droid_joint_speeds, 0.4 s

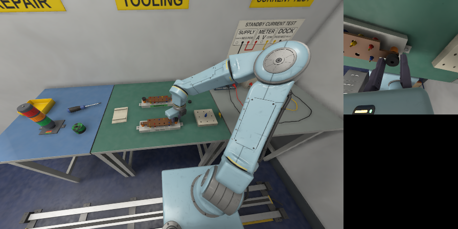R joints 39 36 72 126 -62 60 -164, 427 97 63, 0 0 -100, 49 -87 0, 33. Torso joints 352. Base. Camera 16 177 586, 64 -6 -77, -10 -100 0

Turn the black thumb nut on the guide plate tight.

[-0.02, -0.01, 0.00, 0.01, 0.01, -0.01, 0.06, 0.68, 0.000, 0.000, 0.000, 0.000]
